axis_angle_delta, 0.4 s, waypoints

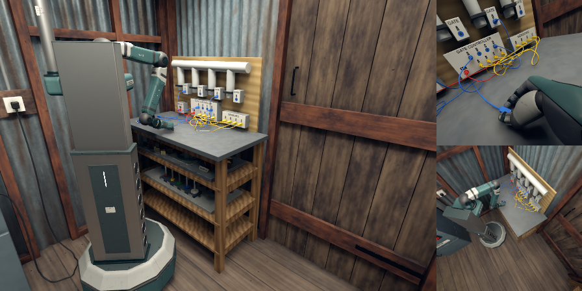R 391 -236 863, 86 3 -50, -4 -99 -14, 4, tips 15 32 125, 16 59 126, 6 43 74. Base. Camera -1179 -460 1325, 93 -7 -35, -7 -100 1

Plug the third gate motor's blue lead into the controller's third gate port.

position: 0.1 -0.2 0.1; rotation: -0.14 0.89 0.44 11.9; gripper: 0.0; thumb: 0.0 0.7 -0.1; index: 0.1 -0.6 -0.1; middle: 0.0 0.0 -0.4
